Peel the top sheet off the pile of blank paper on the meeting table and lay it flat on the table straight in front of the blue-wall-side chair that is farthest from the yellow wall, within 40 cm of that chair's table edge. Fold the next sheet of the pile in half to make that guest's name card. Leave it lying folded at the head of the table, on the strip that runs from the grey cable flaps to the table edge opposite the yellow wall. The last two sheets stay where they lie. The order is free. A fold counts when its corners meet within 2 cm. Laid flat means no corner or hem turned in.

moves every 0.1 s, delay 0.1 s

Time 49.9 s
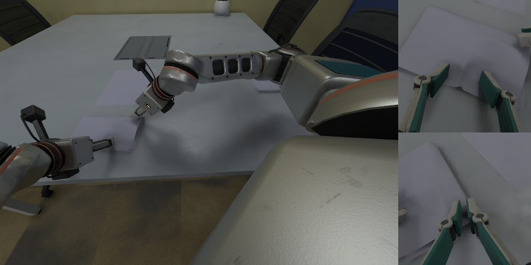C550 R446588347433570524535500594010e567554363 L424592318489569571599500515071e379543205

L500504501
L500503500
L500499500
L500493501
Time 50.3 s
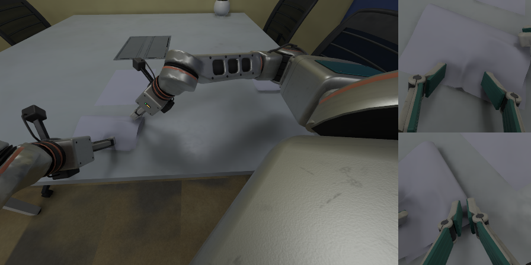C550 R446588347433570524535500594010e567554363 L424592319489569571599500515072e379543205

L500482502
L500472506500501500505
L501469516500502500500
L502473528499504500516
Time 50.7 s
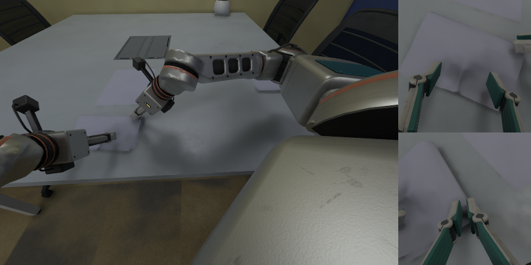C550 R446588347433570524535500594010e567554363 L424584321490569571599500514081e380539206

L502482542498506500500
R501500500 L502490552498507499509e520494534
R503497500 L502498555498508499500
R508492500500500500504 L502505552499508500504
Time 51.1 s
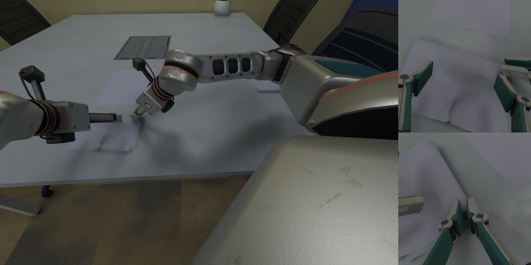C550 R446588347433570524535500594010e567554363 L424580336495572570600500507100e386536217

R516483501 L502513541500506500500
R524473501500502499508 L502520529500504500500
R533465501500505499500e522475500 L501525515
R539460501499509498510 L500527506
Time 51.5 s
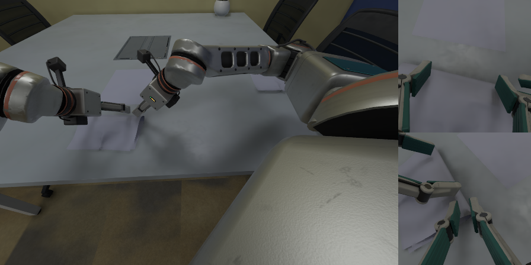C550 R453580347434570526537500593018e573549363 L425585348500572569600500501104e392540225

R545458501499513498500 L500524502
R548456502498516497510 L500519501
R549456502498517497500 L500512500
R545459502498516497503 L500509499
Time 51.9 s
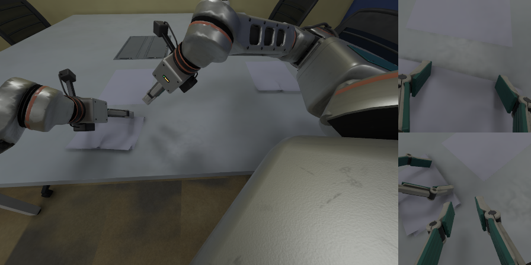C550 R467567348439572534549501587037e579542363 L425591348500572569600500501104e392543225

R535469501499513497500
R524479501499509498500 L500503500
R513489501
hold
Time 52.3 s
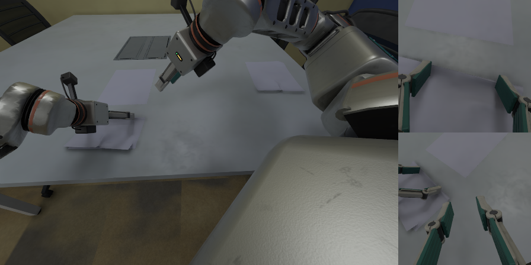C550 R479556348446574541561501579040e583534362 L425592348500572570600500501104e392545225

hold
hold
hold
L500499500
L500493500
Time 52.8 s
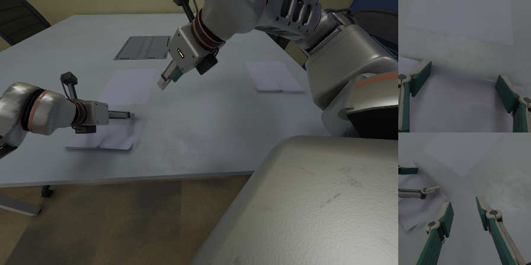C550 R479556348447574541561501579040e583534362 L425592348500572570600500501104e392544225

L499482499
L499470497500500500506
L497461491
L494458483500500500516
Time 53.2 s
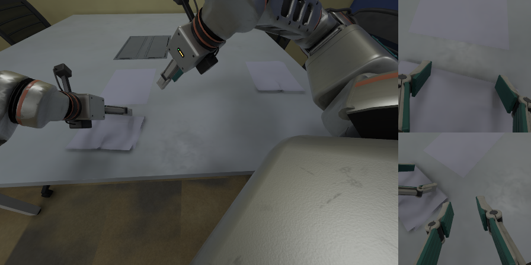C550 R479556348447574541561501579040e583534362 L425584347499572569600500501104e391539224

L490455472
L486453463500500500511
L485453458
L485454457499501500509
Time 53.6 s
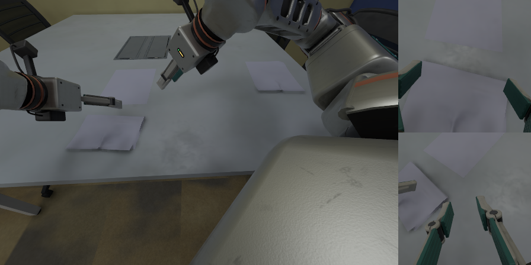C550 R479556348447574541561501579040e583534362 L421570338499571570600500501129e387533218

L485457459
L487461462499500499503e487475466
L490470470
L493480479
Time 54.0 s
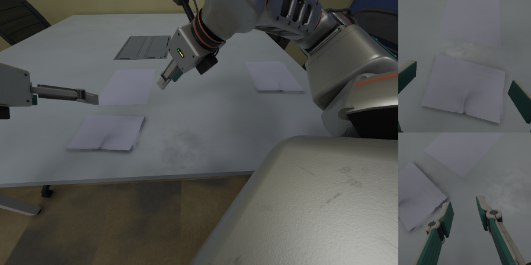C550 R479556348446574541561501579040e583534362 L416555323500572570600500501140e380523203

L496489489
hold
L499498499
hold
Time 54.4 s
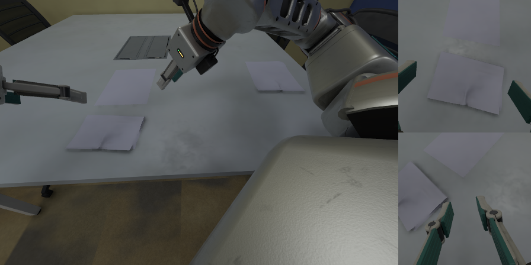C550 R479556348447574541561501579040e583534362 L415552320500572569600499501140e379521201

hold
hold
L502507500500500500489
L505515500500500500460
L509531500499499500460
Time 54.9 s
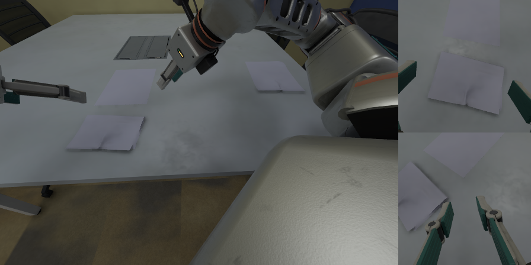C550 R479556348447574541561501579040e583534362 L415552320500572569600499501140e379521201

L514545500499498500460
L518556500499498500460
L519559500499498500460
L517555500499498500460
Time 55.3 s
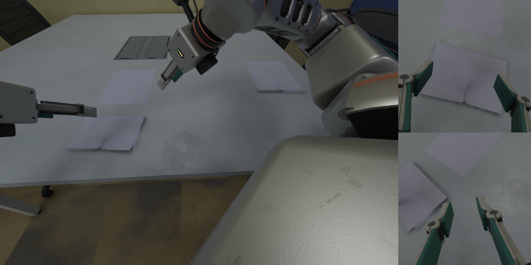C550 R479556348447574541561501579040e583534362 L420568320498573569600500503100e379530203

L514549499500498500460
L508540499500499500460
L504532499500499500479
L502526500
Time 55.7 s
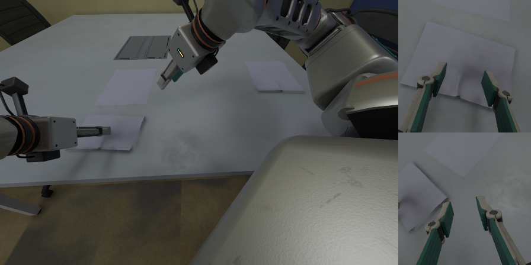C550 R479556348447574541561501579040e583534362 L424584320497573568600500505045e380538205

L501522500e501510501
L500517500
L500512500
hold
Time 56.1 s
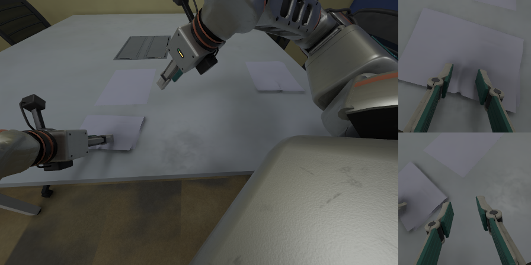C550 R479556348447574541561501579040e583534362 L424591320497573568600500505040e380541206

L501504501500500500518
L504504501
L508505501499500500535
L511505501
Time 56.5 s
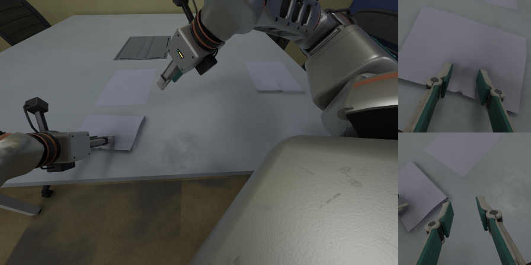C550 R479556348447574541561501579040e583534362 L425591321496573569600500505061e380542206

L513504502499500500520
L513504502
L513504502499500499522
L513504502
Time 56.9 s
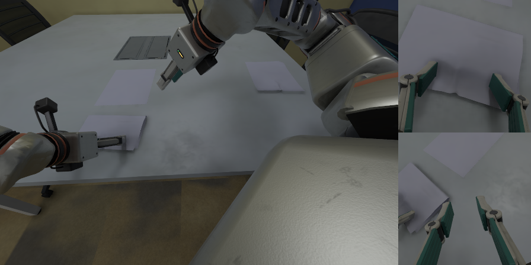C550 R479556348447574541561501579040e583534362 L429592321496573568600500505091e381542209

L512503503500500500500
L509503502
hold
L502503499
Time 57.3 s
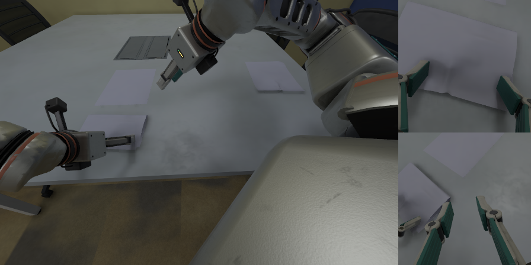C550 R479556348447574541561501579040e583534362 L433592322496573568600500505110e383542211

hold
hold
hold
L499498500
L499492500
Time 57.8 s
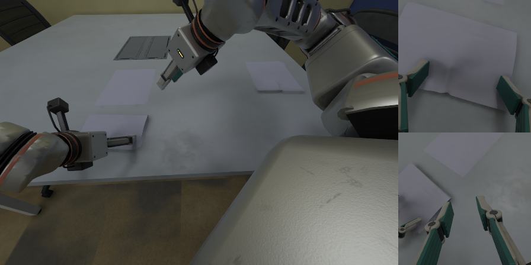C550 R479556348447574541561501579040e583534362 L433593322497573569600500505110e383542211

L498480500
L497467500500500500507
L492456501
L485451501500500500518e497469493
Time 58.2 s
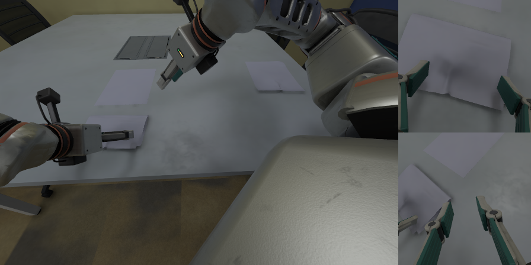C550 R479556348447574541561501579040e583534362 L432583322496573568600500505117e382537211

L475446503e496467489
L469443503500500500509
L467443503
L469449502499500499504
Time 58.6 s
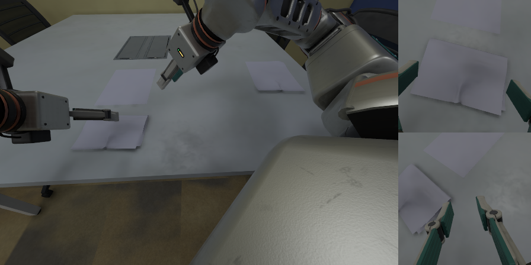C550 R479556348447574541561501579040e583534362 L423565323496573568600500505137e381526207

L475460502
L482473502500500500500
L490485501
hold
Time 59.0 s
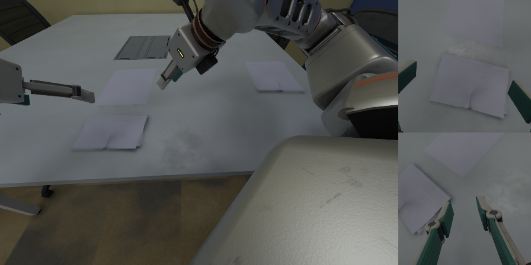C550 R479556348447574541561501579040e583534362 L416554323497573568600500505140e381521205

hold
hold
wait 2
R505500505500501500500
R511500511500502500503
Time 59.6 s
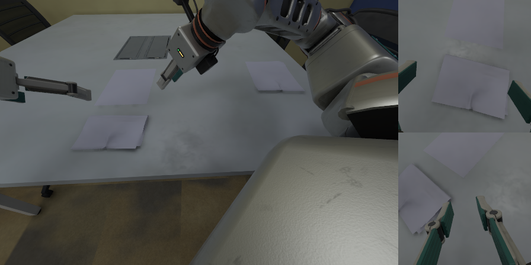C550 R479556348447574541561501579040e584534361 L416553323497573568600500505140e381521205

R522501522500504500500
R531501532501505500506
R540502541501507500500
R545501547501507500503
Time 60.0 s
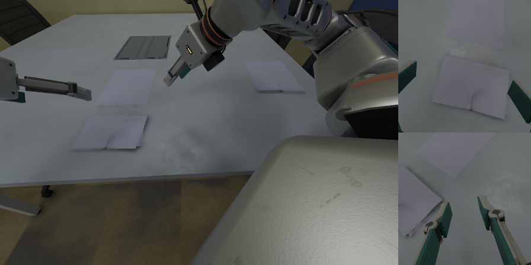C550 R485556354448574543564500577046e592535359 L416553323497573568600500505140e381521205

R549501550500508500500
R550501552501509501503
R550501551501509501500
R550501551501509500503
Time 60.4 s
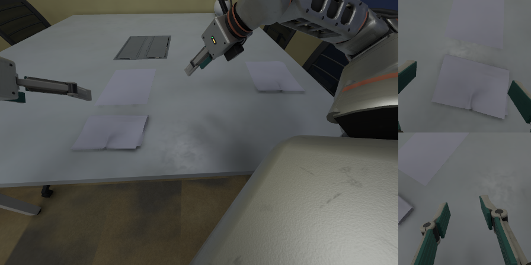C550 R503557372452573549572500570052e616534345 L416553323497573568600500505140e381521205

R549501550501508500500e536497467
R549501550501508500503e531501470
R549501550501508501500
R550502549501509501500
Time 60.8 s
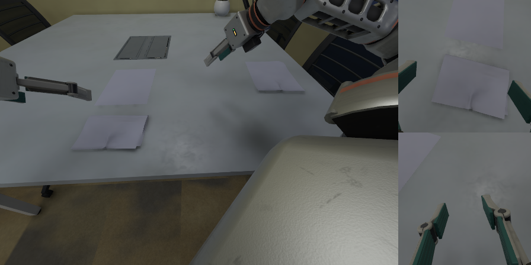C550 R518557387456573553577500564058e625534336 L416553323497573568600500505140e381521205

R551503548501510500500
R552504545501511500500
R555505542501512500500e515500480
R558507537501513500500e514501480
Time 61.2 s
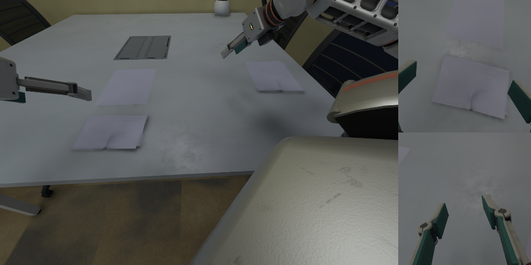C550 R537558405462572558584500554058e633533327 L416553323497573568600500505140e381521205

R560508534501514500500e513500480
R561508532501515500500e512500481
R562509531500516500500e510501484
R563509531501516500500
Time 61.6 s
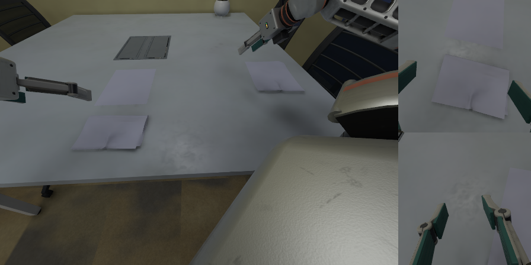C550 R557561417472572564592501540058e638533320 L416553323497573568600500505140e381521205

R564509531501516500500
R565510531501517499500
R563510531501516500500e503500494
R563510530500516500500e501502498
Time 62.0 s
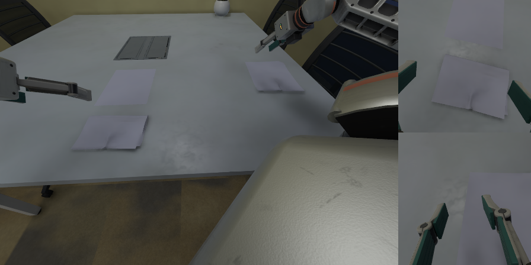C550 R576564426483571568597501524058e639533317 L416553324497573568600500505140e381521205

R560509529501515500500e500502500
R554508526501514499500e499501502
R542506520501511499500
R529504514500508499500
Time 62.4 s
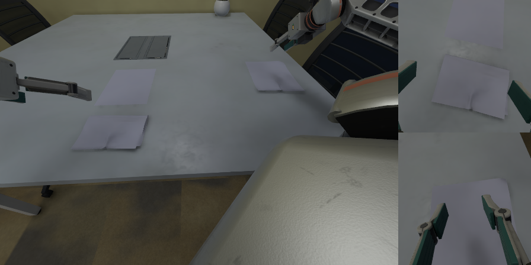C550 R597567435495571570600501507058e640533316 L416553323497573568600500505140e381521205

R516502508
hold
R502500501501501500500
hold
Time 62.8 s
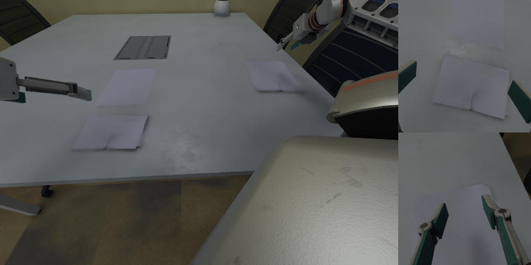C550 R604568439500571570600500500058e639533317 L416553323497573568600500505140e381521205

R500500500
hold
R499499498500500500509
R496496494
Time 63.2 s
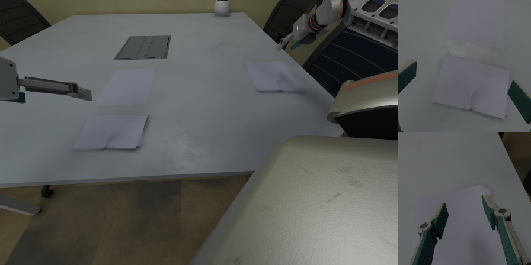C550 R604568439500571571600500500058e639533317 L416553323497573568600500505140e381521205

R491491487499499500531
R484485478
R478480470499498500535e505496489
R473476464499497500500e505496489
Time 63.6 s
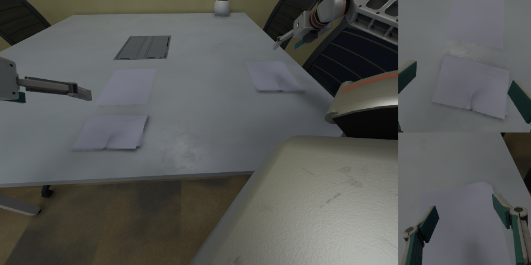C550 R601564434499571570600500501093e640532315 L416553323497573568600500505140e381521205

R472475462499497500534
R473475463499497500500
R477479469499498500515
R483485477
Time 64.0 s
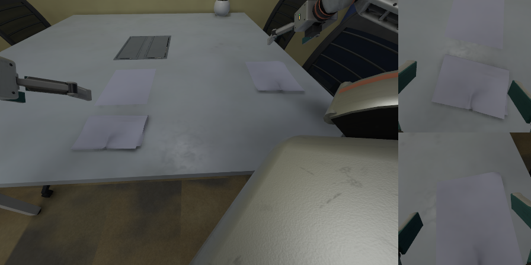C550 R591555421497571570600500504143e642530310 L416553323497573568600500505140e381521205

R489491486499499500500
hold
R498498497
hold
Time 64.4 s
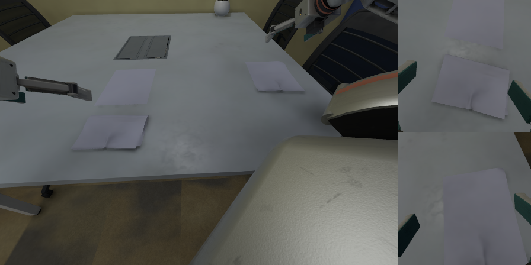C550 R588553417497572570600500505144e642529310 L416553323497573568600500505140e381521205

hold
hold
hold
hold
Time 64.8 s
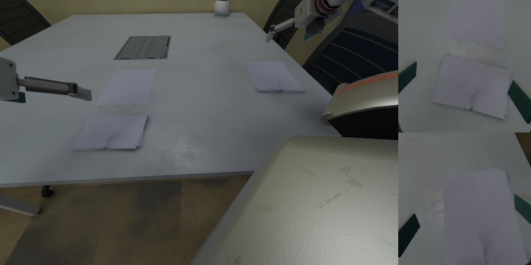C550 R588553417497572570600500505144e642529310 L416553323497573568600500505140e381521205

hold
hold
hold
hold
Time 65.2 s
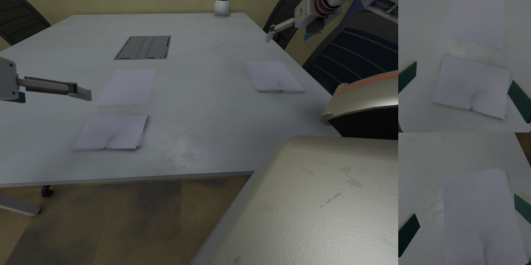C550 R588553417497572569600500505144e642529310 L416553323497573568600500505140e381521205

done
